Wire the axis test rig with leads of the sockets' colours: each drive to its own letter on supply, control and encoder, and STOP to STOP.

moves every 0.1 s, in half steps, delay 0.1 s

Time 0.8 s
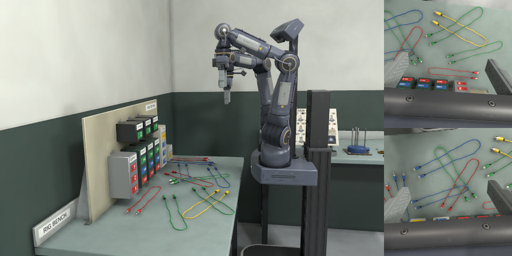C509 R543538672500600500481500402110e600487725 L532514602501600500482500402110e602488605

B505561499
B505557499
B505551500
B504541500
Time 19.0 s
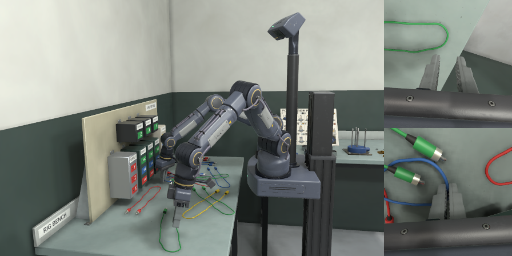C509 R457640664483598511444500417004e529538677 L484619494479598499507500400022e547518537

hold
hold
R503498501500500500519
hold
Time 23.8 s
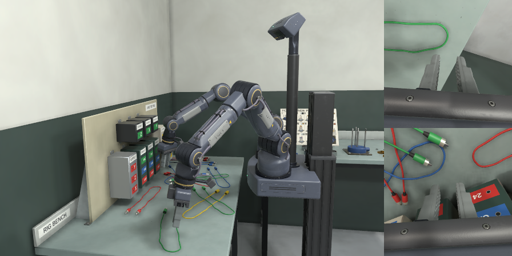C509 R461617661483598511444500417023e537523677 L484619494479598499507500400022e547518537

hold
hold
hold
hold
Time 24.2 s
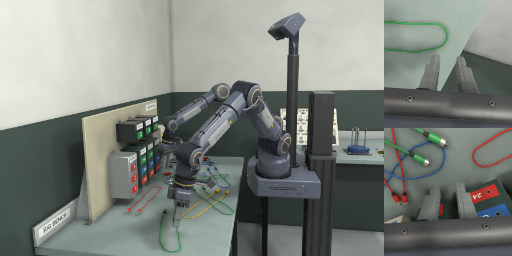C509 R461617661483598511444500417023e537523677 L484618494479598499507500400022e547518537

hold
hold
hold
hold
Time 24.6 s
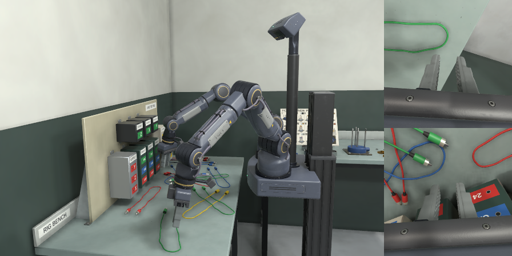C509 R461617661483598511444500417023e537523677 L484619494479598499507500400022e547518537

hold
hold
hold
hold
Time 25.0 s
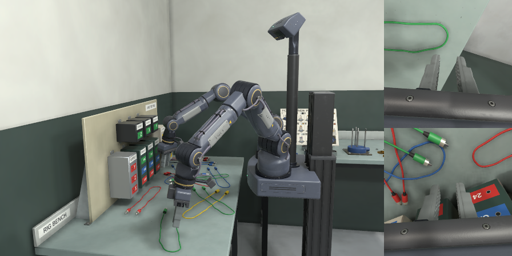C509 R461617661483598511444500417023e537523677 L484618494479598499507500400022e547518537

hold
hold
hold
hold
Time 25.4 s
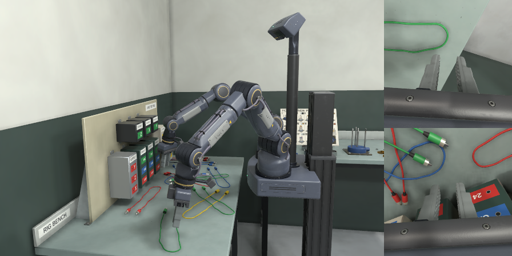C509 R461617661483598511444500417023e537523677 L484619494479598499507500400022e547518537

hold
hold
hold
hold
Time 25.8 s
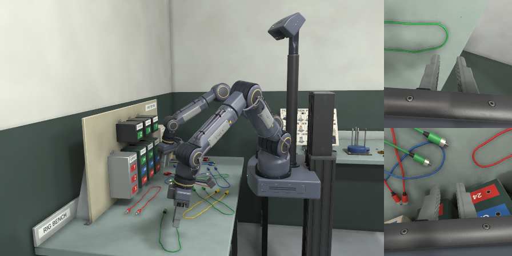C509 R461617661483598511444500417023e537523677 L484619494479598499507500400022e547518537

hold
hold
hold
hold
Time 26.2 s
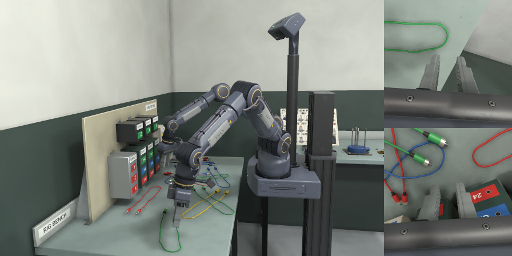C509 R461617661483598511444500417023e537523677 L484619494479598499507500400022e547518537

hold
hold
hold
hold
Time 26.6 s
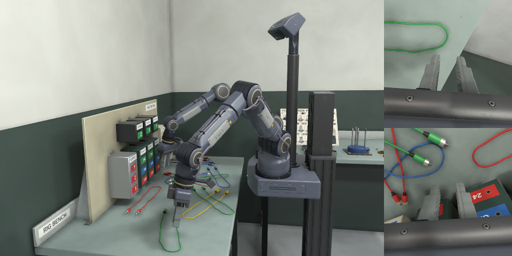C509 R461617661483598511444500417023e537523677 L484618494479598499507500400022e547518537

hold
hold
hold
hold
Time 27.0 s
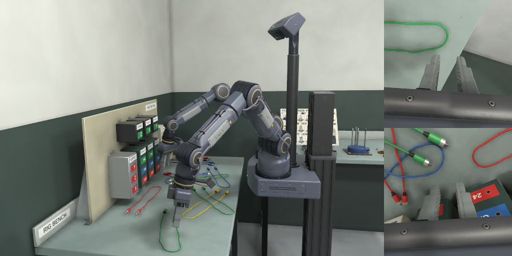C509 R461617661483598511444500417023e537523677 L484619494479598499507500400022e547518537

hold
hold
hold
hold
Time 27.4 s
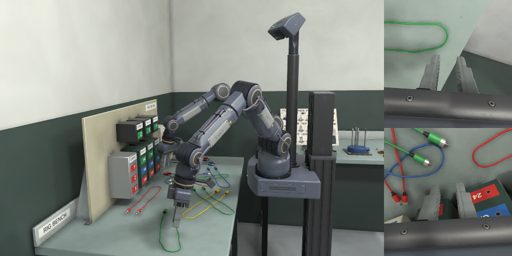C509 R461617661483598511444500417023e537523677 L484619494479598499507500400022e547518537

hold
hold
hold
hold
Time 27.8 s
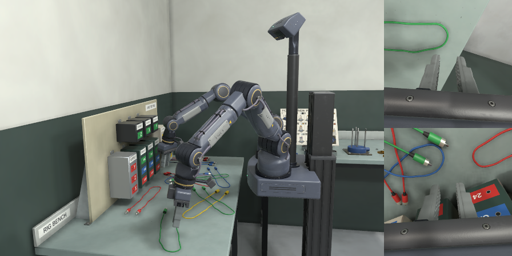C509 R461617661483598511444500417023e537523677 L484619494479598499507500400022e547518537

hold
hold
hold
hold
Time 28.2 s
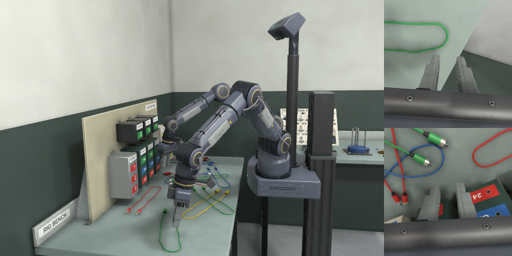C509 R461617661483598511444500417023e537523677 L484619494479598499507500400022e547518537

hold
hold
hold
hold
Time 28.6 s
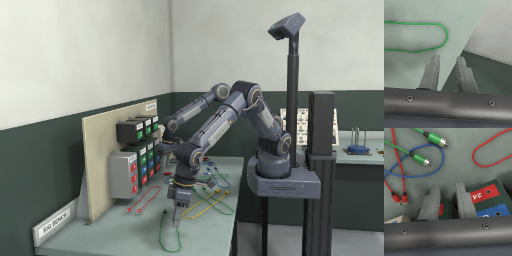C509 R461617661483598511444500417023e537523677 L484618494479598499507500400022e547518537

hold
hold
hold
hold
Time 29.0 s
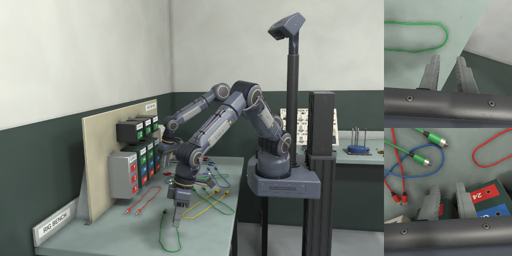C509 R461617661483598511444500417023e537523677 L484619494479598499507500400022e547518537

hold
hold
hold
hold
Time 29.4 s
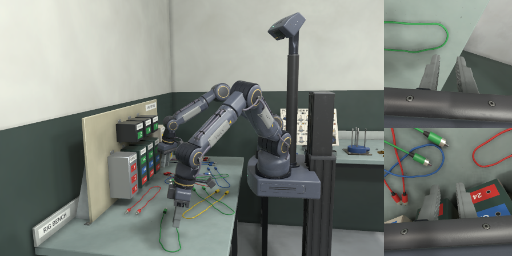C509 R461617661483598511444500417023e537523677 L484619494479598499507500400022e547518537

hold
hold
hold
hold
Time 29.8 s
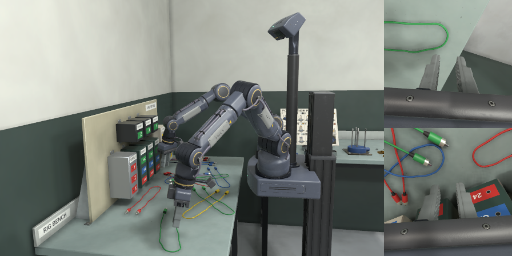C509 R461617661483598511444500417023e537523677 L484619494479598499507500400022e547518537

hold
hold
hold
hold
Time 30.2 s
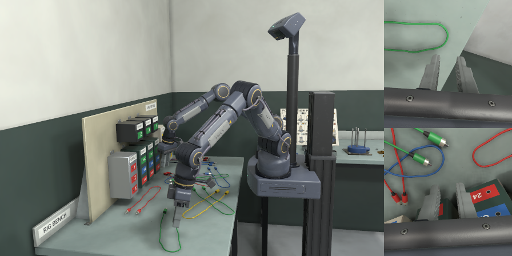C509 R461617661483598511444500417023e537523677 L484619494479598499507500400022e547518537

hold
hold
hold
hold
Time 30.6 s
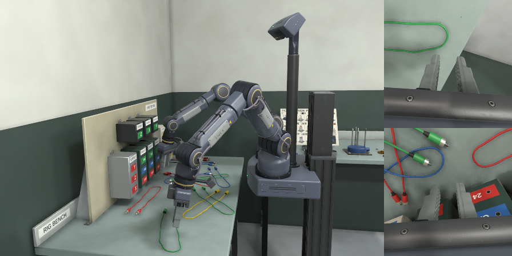C509 R461617661483598511444500417023e537523677 L484619494479598499507500400022e547518537

hold
hold
hold
hold
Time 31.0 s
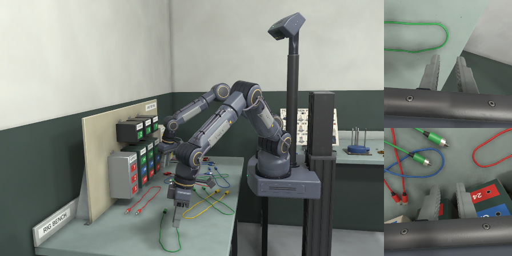C509 R461617661483598511444500417023e537523677 L484619494479598499507500400022e547518537

hold
hold
hold
hold
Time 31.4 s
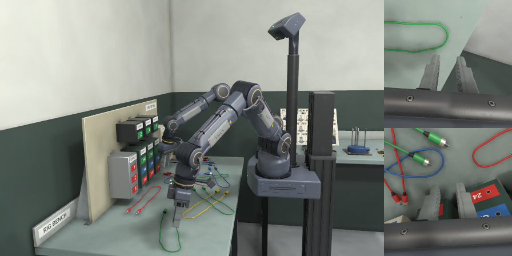C509 R461617661483598511444500417023e537523677 L484619494479598499507500400022e547518537

hold
hold
hold
hold
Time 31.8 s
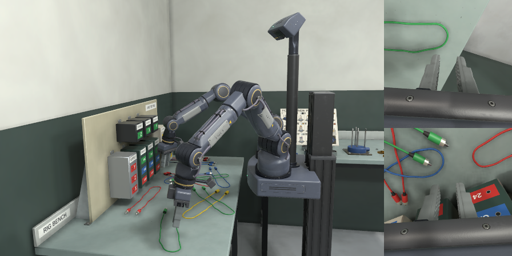C509 R461617661483598511444500417023e537523677 L484618494479598499507500400022e547518537

hold
hold
hold
hold
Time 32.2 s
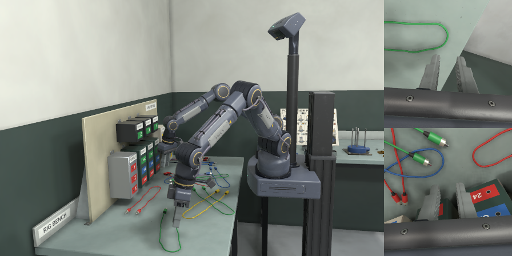C509 R461617661483598511444500417023e537523677 L484619494479598499507500400022e547518537

hold
hold
hold
hold
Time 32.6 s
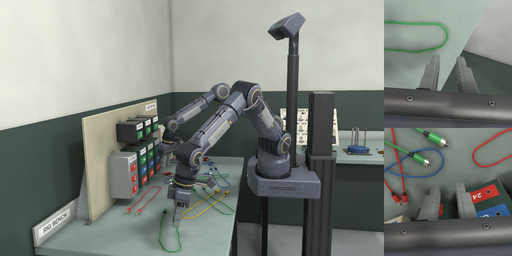C509 R461617661483598511444500417023e537523677 L484618494479598499507500400022e547518537

hold
hold
hold
hold
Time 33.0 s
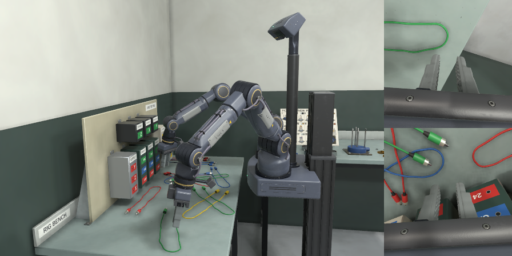C509 R461617661483598511444500417023e537523677 L484619494479598499507500400022e547518537

hold
hold
hold
hold
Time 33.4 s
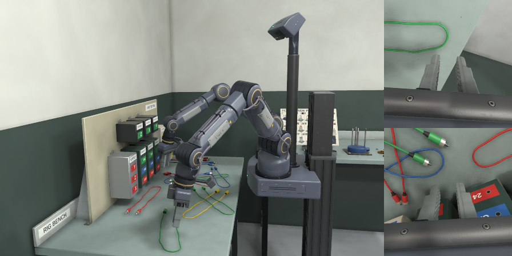C509 R461617661483598511444500417023e537523677 L484618494479598499507500400022e547518537

hold
hold
hold
hold
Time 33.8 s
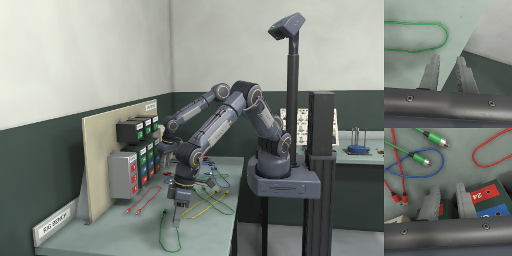C509 R461617661483598511444500417023e537523677 L484619494479598499507500400022e547518537

hold
hold
hold
hold
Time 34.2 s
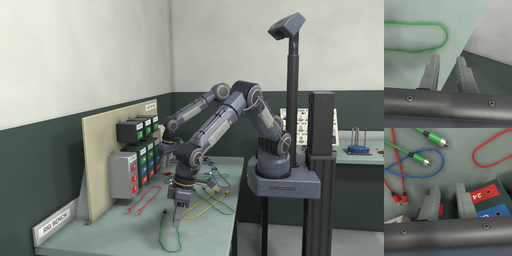C509 R461617661483598511444500417023e537523677 L484618494479598499507500400022e547518537

hold
hold
hold
hold
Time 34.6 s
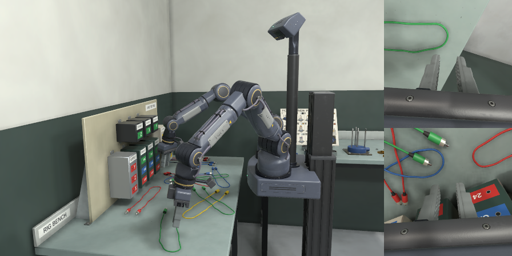C509 R461617661483598511444500417023e537523677 L484619494479598499507500400022e547518537

hold
hold
hold
R511498509501484502512
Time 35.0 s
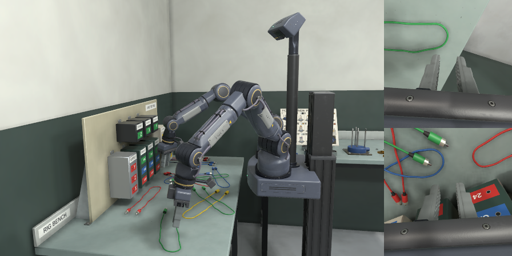C509 R461617661483598511444500417023e537523677 L484619494479598499507500400022e547518537

R522498518504466505500
R532498528502450508500
R537498532503440510500
R540498536504434511500
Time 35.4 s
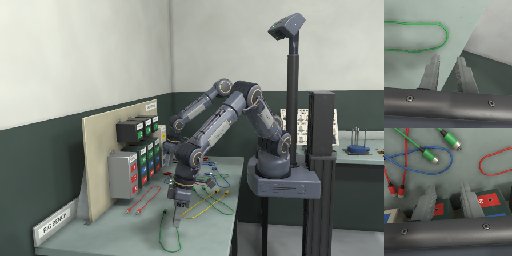C509 R466617666475596506475500403035e542516686 L484618494479598499507500400022e547518537

R541500531501432510500
R541512529499434511500e519488586
R536526527499440509500
R524542518498454507500
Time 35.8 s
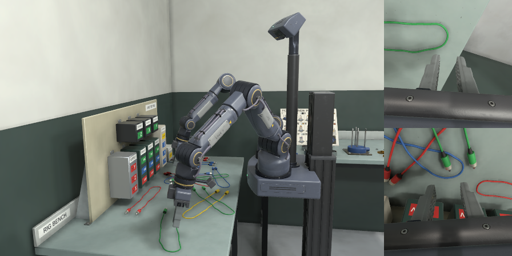C509 R474619672467594494518500402035e546512698 L484618494479598499507500400022e547518537

R513548507497472505500
R507534502499486503500
hold
hold
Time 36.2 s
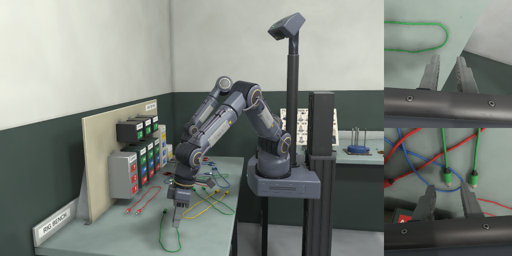C509 R476627673466593487537500407035e544516706 L484619494479598499507500400022e547518537

hold
R494520500500504500500
R485542498
R482548495500502500500
R486542496502502499500
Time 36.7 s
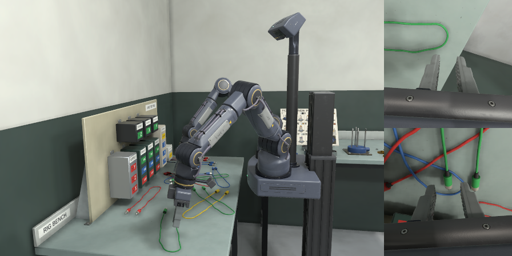C509 R474632673466593487535500406035e541519705 L484618494479598499507500400022e547518537

R488538495
R491532497
R496520499
hold
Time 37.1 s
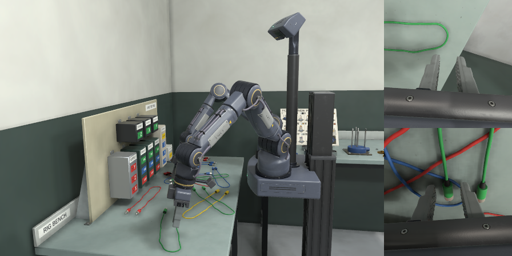C509 R471641671467594488534501406035e535526701 L484619494479598499507500400022e547518537

hold
R503498501498500501466
hold
hold
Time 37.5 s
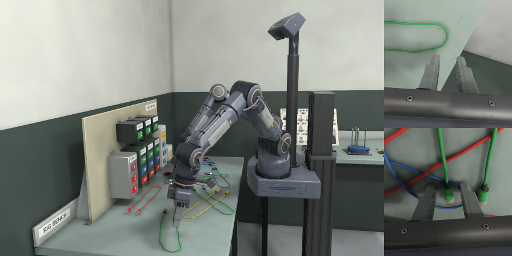C509 R471641671466593488534500406035e535526702 L484619494479598499507500400022e547518537

hold
hold
hold
hold
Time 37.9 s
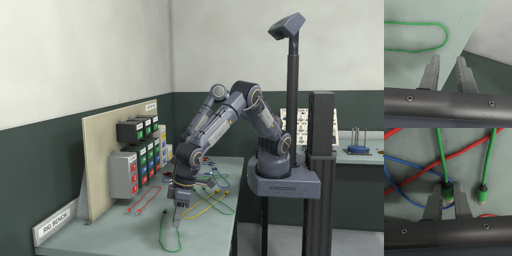C509 R471641671466593488534500406014e535526702 L484618494479598499507500400022e547518537

hold
hold
hold
hold
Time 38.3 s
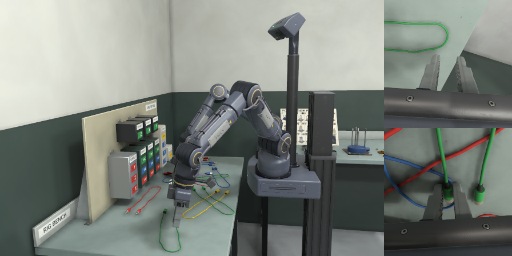C509 R471641672466593488534500406014e535526702 L484618494479598499507500400022e547518537

R503468503500502500500
R509436510500506500500
R522414524500514500500
R536410541500524500500
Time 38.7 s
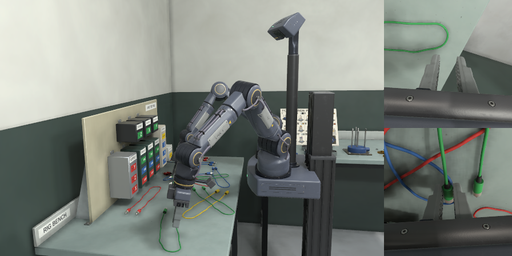C509 R471635672466593489532500405014e539521703 L484619494479598499507500400022e547518537

R544408553500530500500
R550406560500536500500
R553414569499540498500
R556426579499544498500
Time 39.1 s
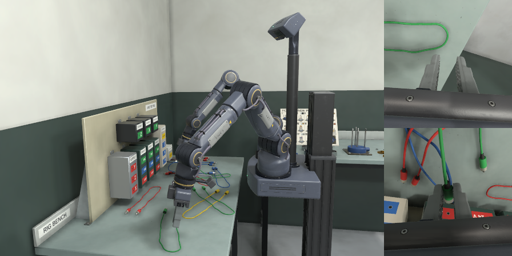C509 R482613684464593497508500400014e559502705 L485618494479598499507500400022e547518537

R560442590500548500500
R560458599502552499500
R559476607502556499500
R557488610500558500500
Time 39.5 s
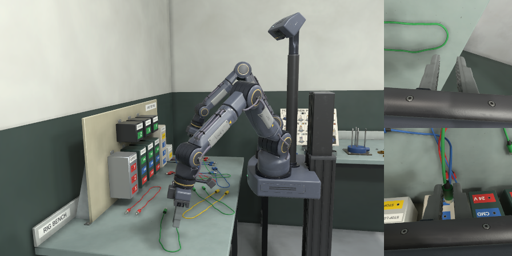C509 R492602701465593509476500403014e571496707 L485618494479598499507500400022e547518537

R560496611500558500500
R561502609501558497500
R567510607501558497500e517498514
R571516601500556500500
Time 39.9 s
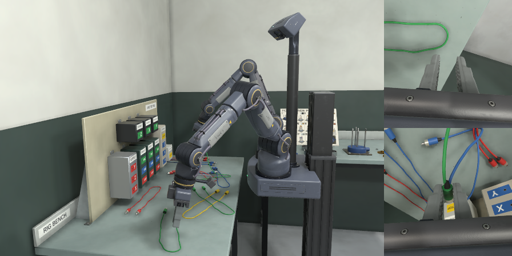C509 R507601728474594524433500426014e580493709 L484618494479598499507500400022e547518537

R578526595500556500500
R581534586500556500500
R585542576502554499500
R592548572502554499500
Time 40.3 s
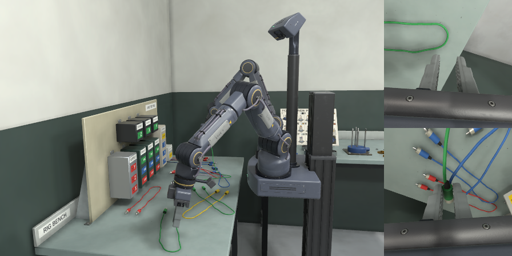C509 R524608747486594532408500460014e579493711 L484618494479598499507500400022e547518537

R590552568500552500500
R592554566500550500500
R588554561500544500500
R581552557500538500500
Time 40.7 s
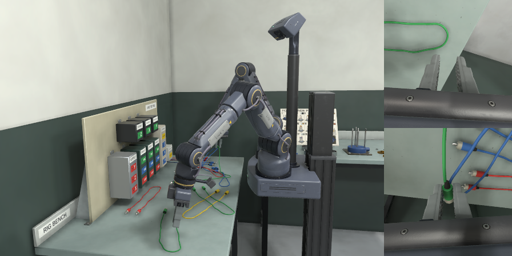C509 R540618760497594535400500493014e574496713 L484618494479598499507500400022e547518537

R569550548500528500500
R568554542500520500500
R557552535500514500500
R547552529500510500500
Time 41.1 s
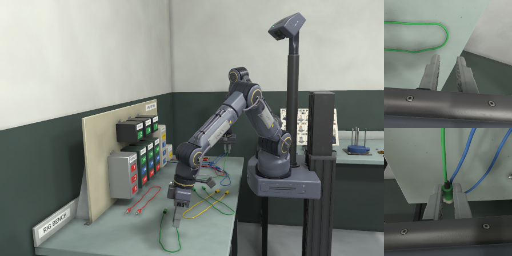C509 R556629770505594535401500516014e565503720 L484618494479598499507500400022e547518537

R529548518
R515542508
R507524502
R504508501
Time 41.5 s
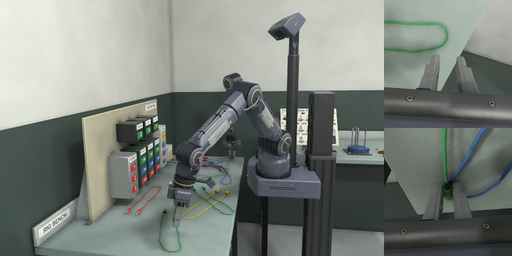C509 R563641775507594535402500520014e557513727 L484618494479598499507500400022e547518537

hold
hold
hold
R503502501499500498513
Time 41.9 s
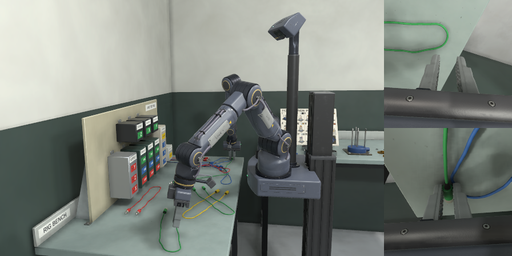C509 R563641775507593535402500520014e557513727 L484618494479598499507500400022e547518537

hold
hold
hold
hold
